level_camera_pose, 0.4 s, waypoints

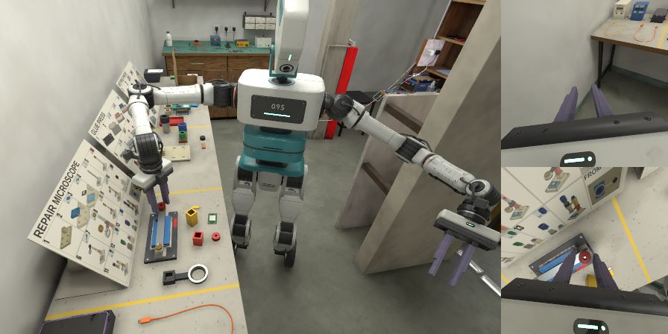R -286 684 652, 1 100 0, 47 0 88, 42. L 533 608 362, -51 60 -62, -77 0 63, 35. Base. Camera 1596, 3 60 80, 100 -5 0
R429671413501600500547500588042 L633652341449560438423500563035 B500500500

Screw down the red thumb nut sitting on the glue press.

R429671413501600499462501593042
